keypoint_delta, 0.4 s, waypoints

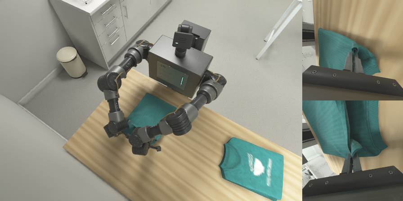R -168 1100 400, 33 80 51, -43 60 -67, 5. L -1 1100 294, 33 80 50, -43 60 -67, 5. Base. Camera 1937, -1 89 46, 100 1 0

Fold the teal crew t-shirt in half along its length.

R497508494502497504499502498 L497508494499502498502497504 B500500500
